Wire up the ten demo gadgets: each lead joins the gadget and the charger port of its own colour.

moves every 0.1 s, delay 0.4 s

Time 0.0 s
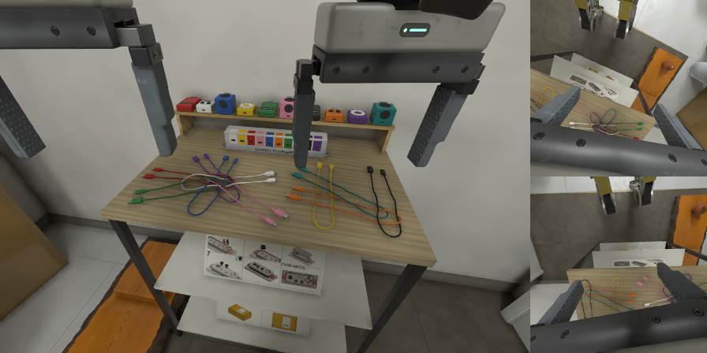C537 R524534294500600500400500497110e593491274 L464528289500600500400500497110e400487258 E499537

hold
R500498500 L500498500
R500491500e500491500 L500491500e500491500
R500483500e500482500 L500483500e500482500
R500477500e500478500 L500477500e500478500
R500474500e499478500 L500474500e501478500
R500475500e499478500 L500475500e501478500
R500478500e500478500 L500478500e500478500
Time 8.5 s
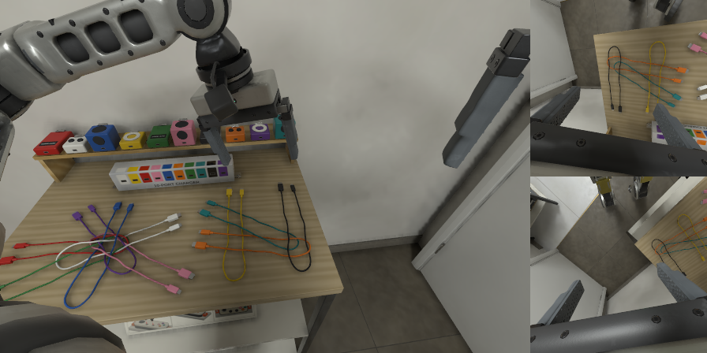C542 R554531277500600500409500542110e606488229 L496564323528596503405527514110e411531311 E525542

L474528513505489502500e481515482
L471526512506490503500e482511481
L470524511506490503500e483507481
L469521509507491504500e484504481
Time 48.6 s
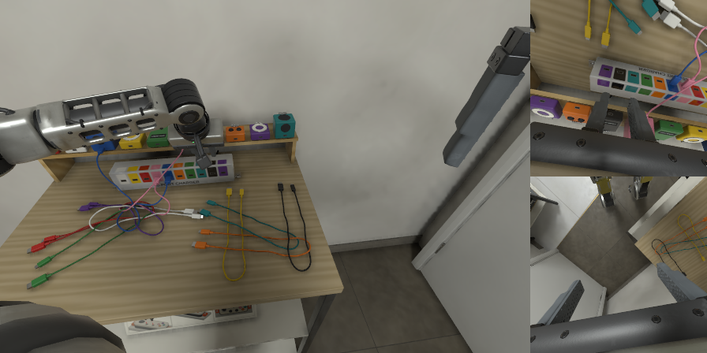C542 R554531277500600500409500542110e606488229 L466594366494587549401500488029e407547306 E525542

L500508499
L500503500
hold
hold
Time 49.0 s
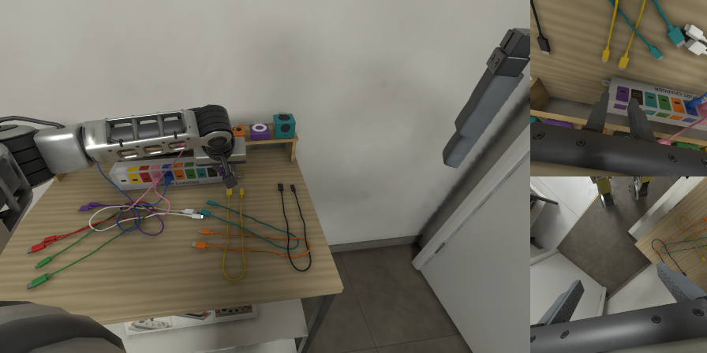C542 R554531277500600500409500542110e606488229 L473604364494587549401500487029e411551308 E525542

L500508500500501500500
L499517500
L499526500500502500500
L500531500501503500500
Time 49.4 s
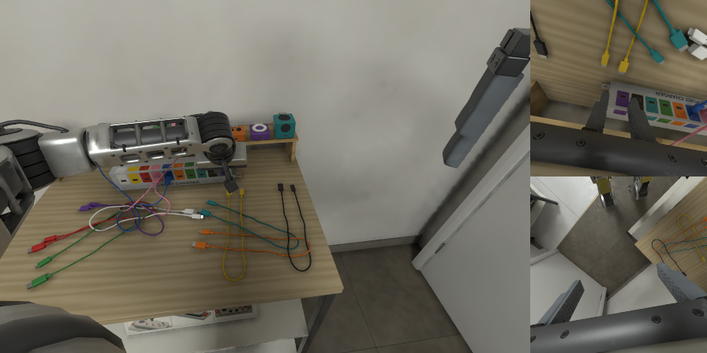C542 R554531277500600500409500542110e606488229 L473605364494587549401500488029e411552308 E525542

L500532500
L500527500500501500500
L500520500e502504500
L500513500
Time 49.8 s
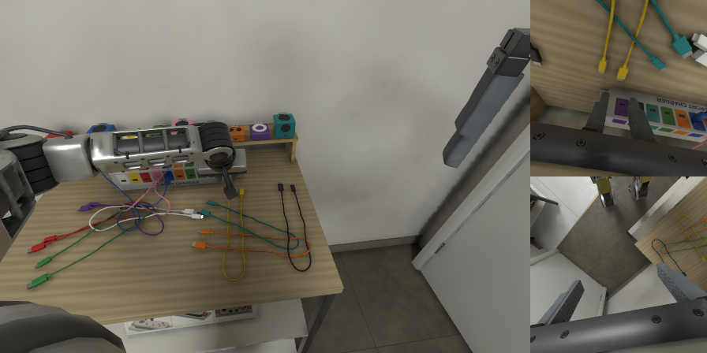C542 R554531277500600500409500542110e606488229 L473614364495587549400500490029e411555307 E525542

L500505500
hold
hold
L500500500
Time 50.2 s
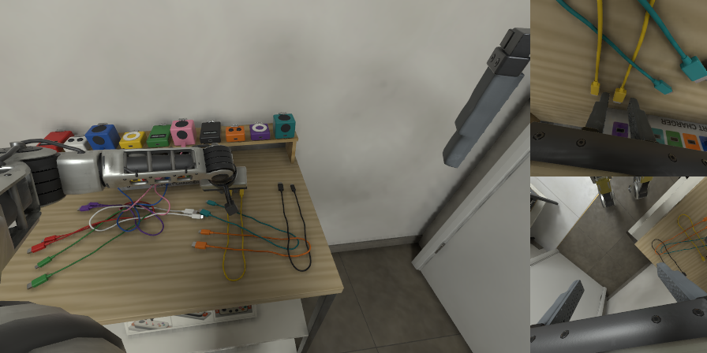C542 R554531277500600500409500542110e606488229 L473624364495587550400500492029e413558307 E525542

L500500500500500500471
hold
hold
hold
hold
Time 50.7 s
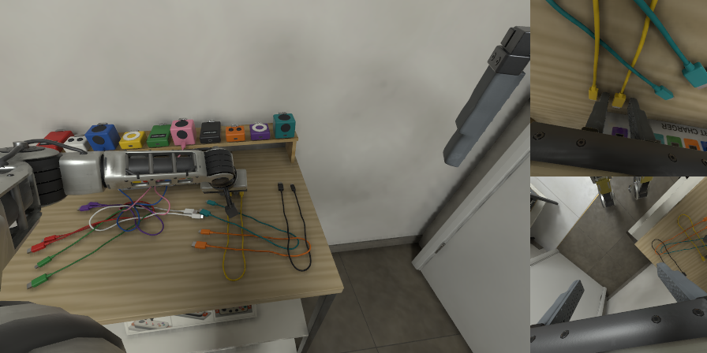C542 R554531277500600500409500542110e606488229 L473625364496587550400500492029e413558307 E525542

hold
L499488500
L497474500
L490462498
L480458495
L466466493
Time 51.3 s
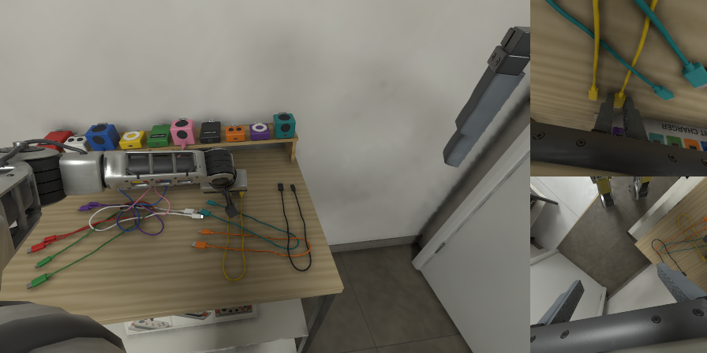C542 R554531277500600500409500542110e606488229 L473624364495587550400500492015e412557307 E525542

L456479490500499500500
L450491489
L448499488500499500500
L448502488
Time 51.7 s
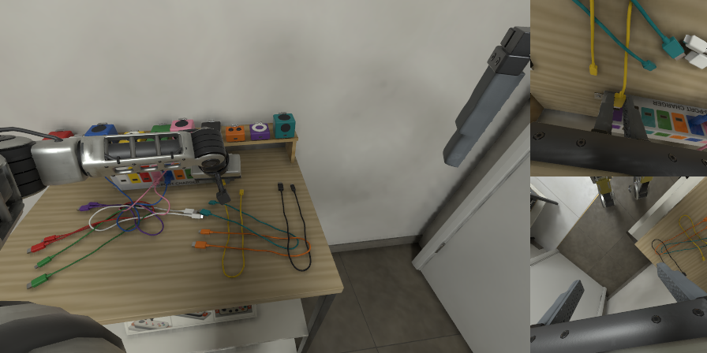C542 R554531277500600500409500542110e606488229 L467608363496586550400500492015e403549303 E525542

L448502488499499500500
L447502488499498500500
L448503489
L448506493500499500500
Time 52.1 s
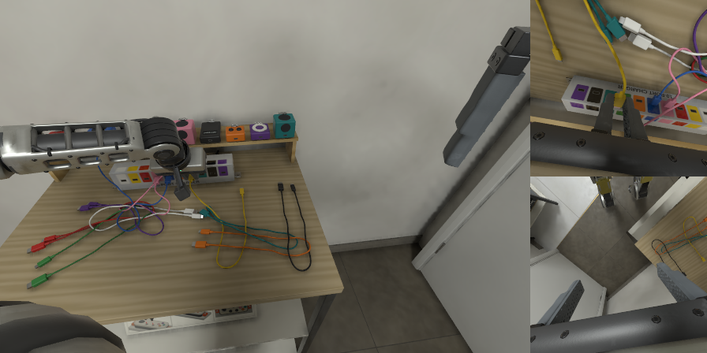C542 R554531277500600500409500542110e606488229 L445605358495586550400500490015e389538289 E525542

L450511498
L460518507500499500500
L472522515
L486520516
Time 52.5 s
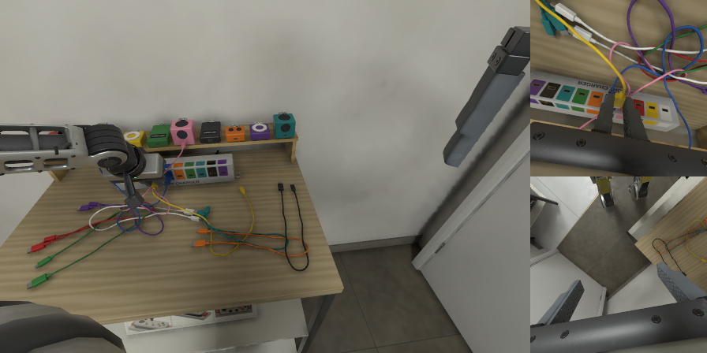C542 R554531277500600500409500542110e606488229 L423606353494587549401500489015e382526276 E525542

L494513513
L498506506
hold
L500500500
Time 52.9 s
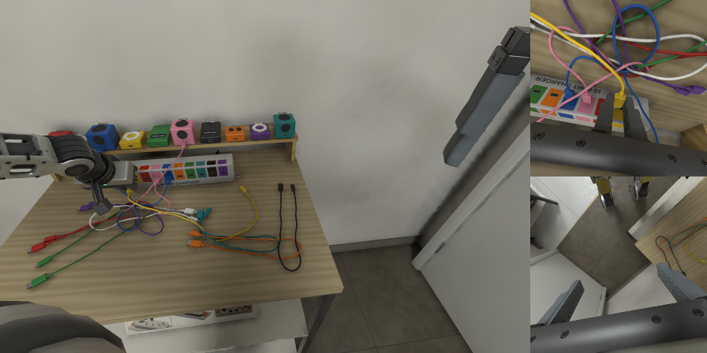C542 R554531277500600500409500542110e606488229 L407614357494587549401500487015e382527277 E525542

hold
L500500501
L498499504
L497498508
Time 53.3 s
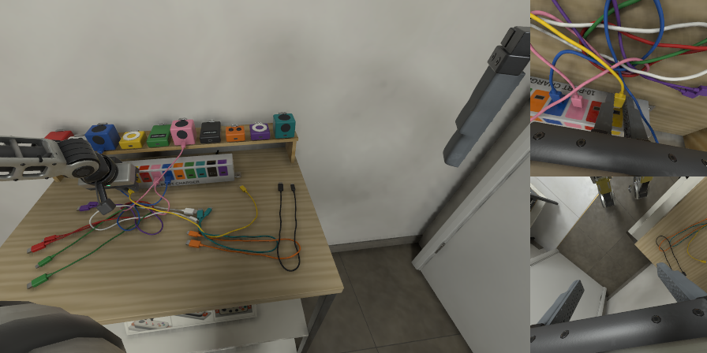C542 R554531277500600500409500542110e606488229 L407616359494587550401500487015e383529278 E525542

L498499509
L499500508
L499500507
L498500508
L499500510
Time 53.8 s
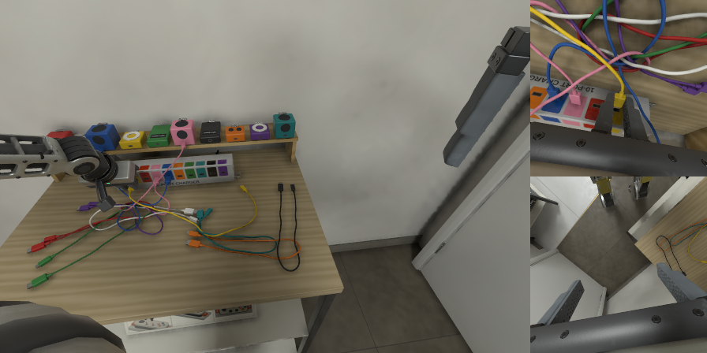C542 R554531277500600500409500542110e606488229 L406616362494587549401500487015e383530279 E525542

L499500513
L499500513
L498500513
L499500510
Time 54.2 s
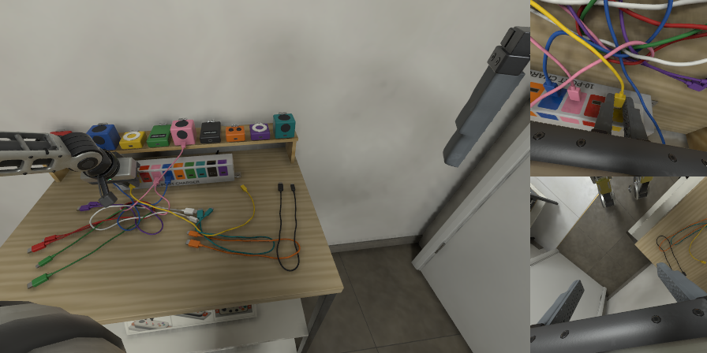C542 R554531277500600500409500542110e606488229 L405616364494587549401500487015e384531281 E525542

hold
hold
hold
hold
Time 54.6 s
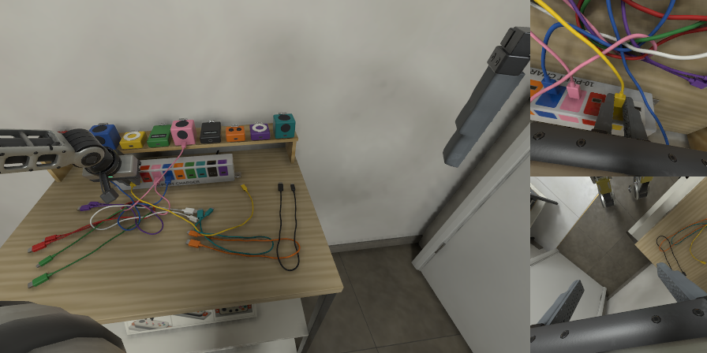C542 R554531277500600500409500542110e606488230 L405616366494588548401500487015e384532282 E525542

L500500505
L500500501
L501500499
L501499498
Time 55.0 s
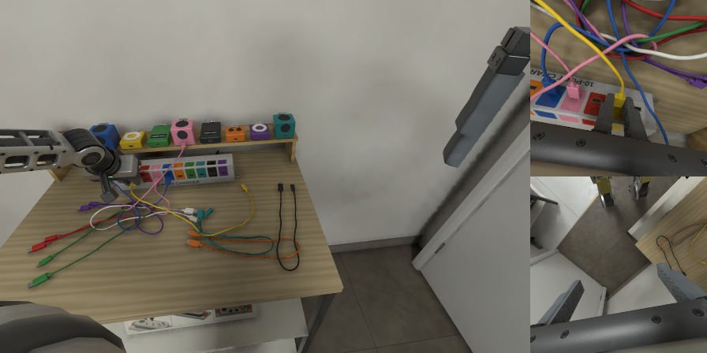C542 R554531277500600500409500542110e606488230 L405616366494588547401500487015e384532282 E525542

hold
hold
hold
L501499499500500500510
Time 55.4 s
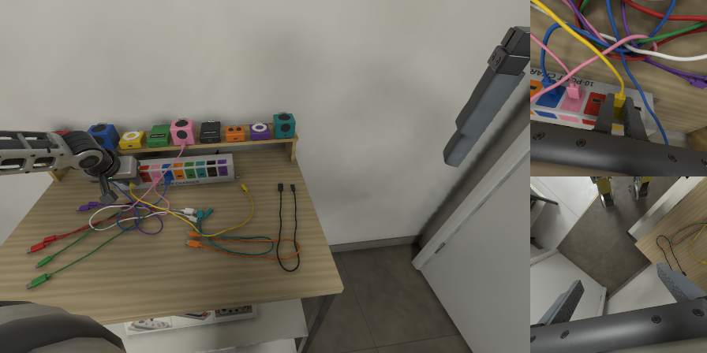C542 R554531277500600500409500542110e606488229 L405616365494587549401500487015e384531280 E525542

L500499500
L500498500
L500495499
L501487493
L502478487500502500500
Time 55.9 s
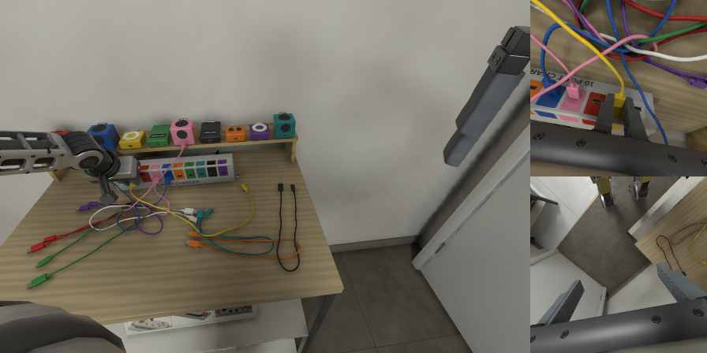C542 R554531277500600500409500542110e606488229 L405616365494587550401500487025e384531281 E525542

L504467483500513500500e491480475
L507462480500525500500e491478469
L511466477500532500500
L516475475500535500500
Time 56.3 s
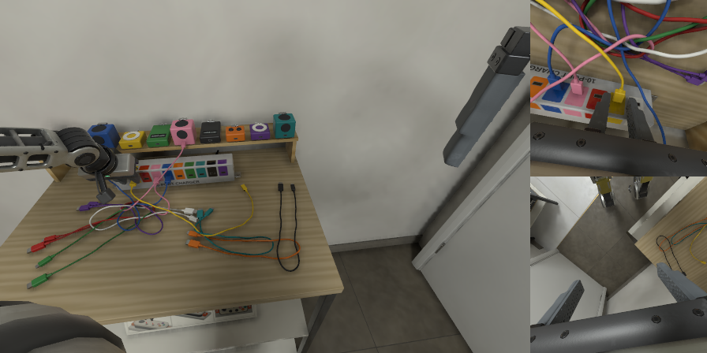C542 R554531277500600500409500542110e606488229 L406610362494587550401500488025e383528277 E525542

L523484472500536500500
L529491468500537500500
L535496465500537500500
L539500466500537500500
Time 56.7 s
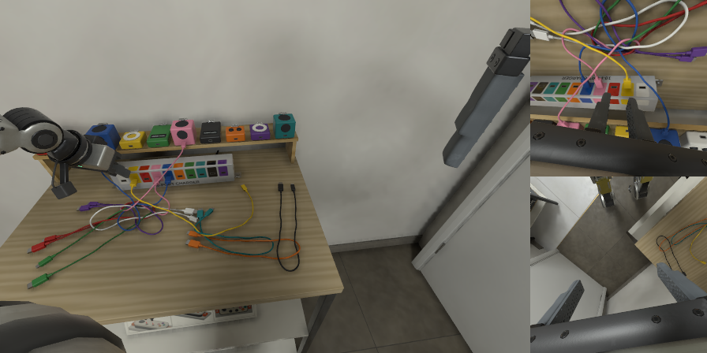C542 R554531277500600500409500542110e606488229 L410596353515587548405500531025e380519265 E525542

L540502477499537500500
L539502491499537500500
L538503509500537500500
L536506522500535500500
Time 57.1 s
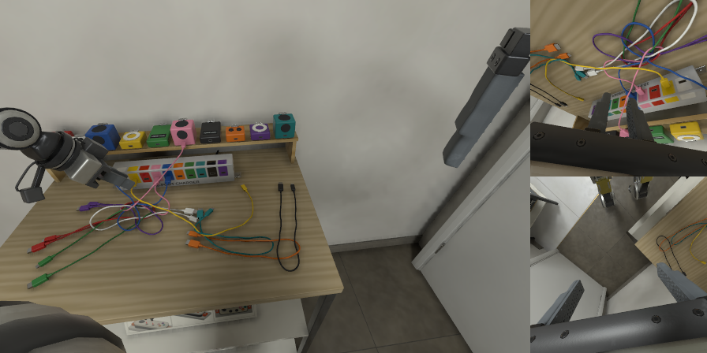C542 R554531277500600500409500542110e606488229 L425594338538586533434500576025e379518259 E525542

L530515525500527500500
L522522521500518500500
L512523512500509500500
L504518505
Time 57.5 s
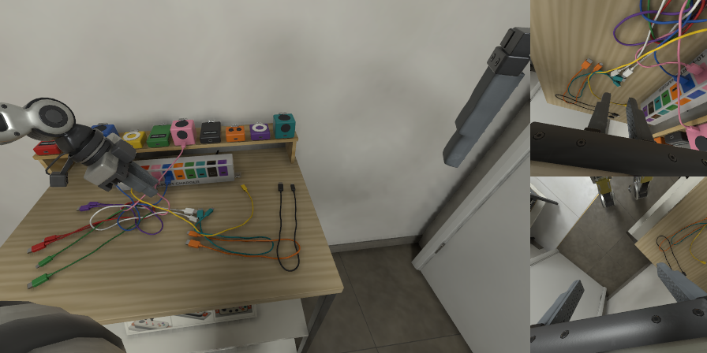C542 R554531277500600500409500542110e606488229 L441595340549587508483500599025e381528275 E525542

L500510502
hold
hold
hold
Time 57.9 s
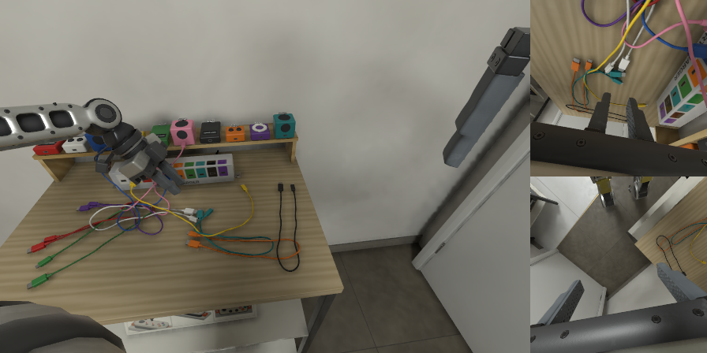C542 R554531277500600500409500542110e606488229 L447604346550587499500501600025e387535286 E525542

hold
L501508500501502502500
L501517500501505505500
L501526500501509508500
L500532499501511510500
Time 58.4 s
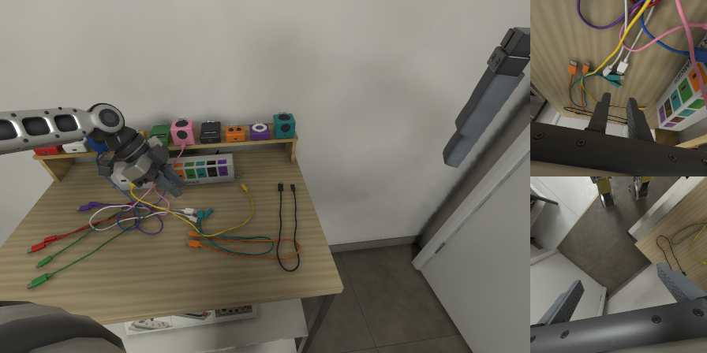C542 R554531277500600500409500542110e606488229 L447605346550587500500500600025e387535286 E525542

L500532499500509509500
L499527500500505506500
L499519500
L500512500
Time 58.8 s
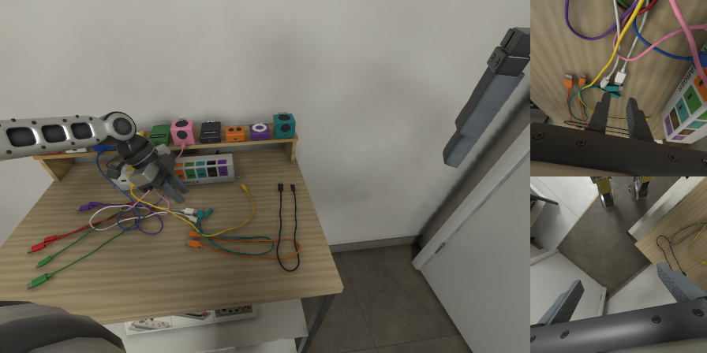C542 R554531277500600500409500542110e606488229 L448615346540591496512499599025e390539291 E525542

L500506500
hold
hold
hold
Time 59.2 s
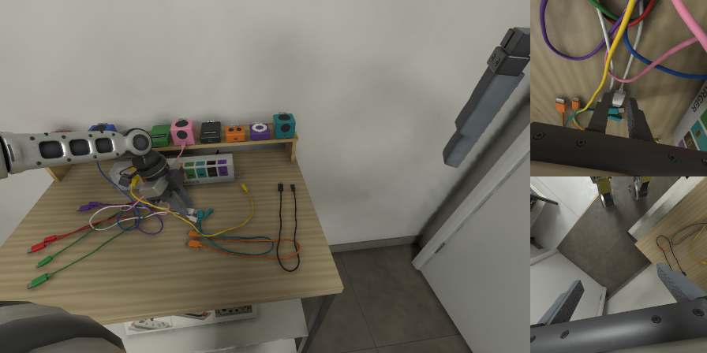C542 R554531277500600500409500542110e606488229 L447624346535593494516500599025e393543294 E525542

L500500500500500500475
hold
hold
hold
hold
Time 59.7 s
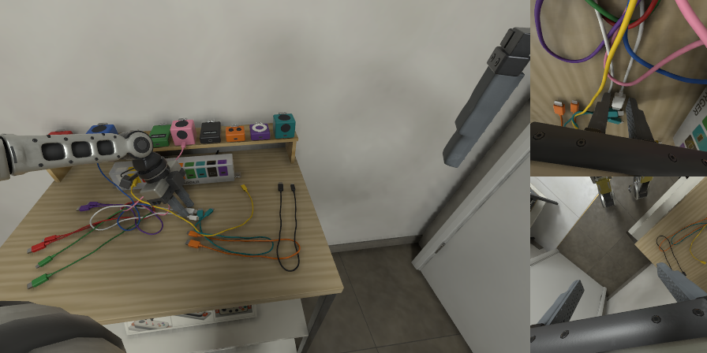C542 R554531277500600500409500542110e606488229 L447625346535593494516500599025e393543294 E525542

hold
L512493498
L524484496
L529473496500495500500
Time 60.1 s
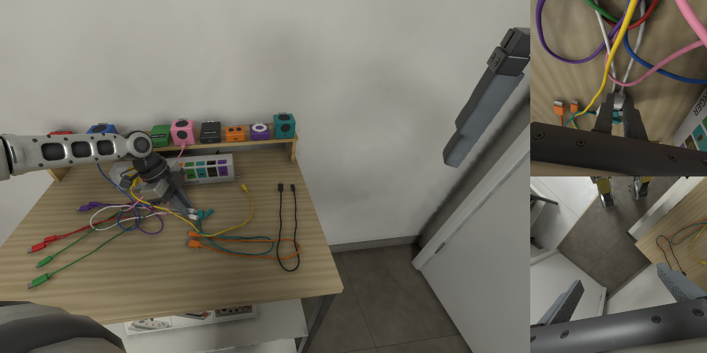C542 R554531277500600500409500542110e606488229 L447624346535593494516500599015e393543294 E525542

L525465497500487500500
L510467500500476500500
L494474502500467499500
L481482504500463499500
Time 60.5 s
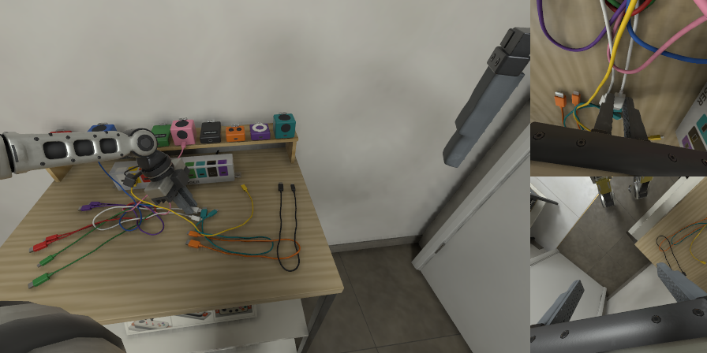C542 R554531277500600500409500542110e606488229 L454620345535593494515500599015e394542295 E525542

L471489503500462500500
L463495503499462500500
L457499503499462500500
L452501503500462500500e488487476
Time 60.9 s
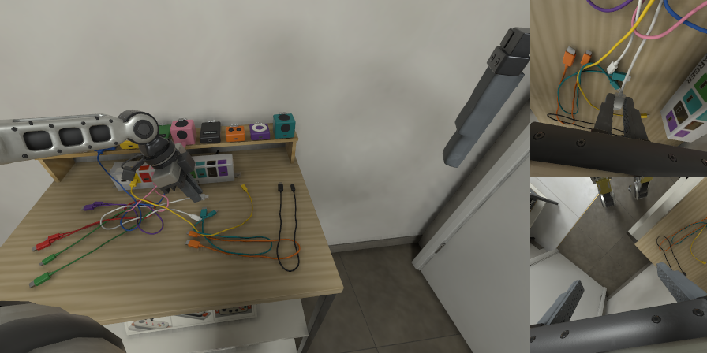C542 R554531277500600500409500542110e606488229 L456607345535593509476500597015e388537288 E525542

L450501503500461500500e489489476
L449501503500461500500e492491479
L447502502500462500500
L444505504500462500500
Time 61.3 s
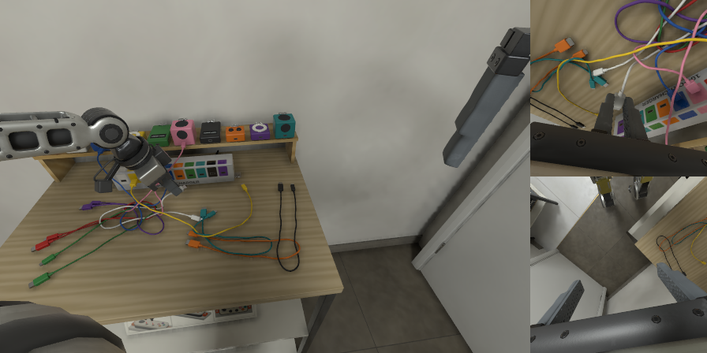C542 R554531277500600500409500542110e606489229 L439605347525594525428500569015e383530278 E525542

L445508508500464500500
L456516515500475501500
L469523521500488501500
L483521520500496500500
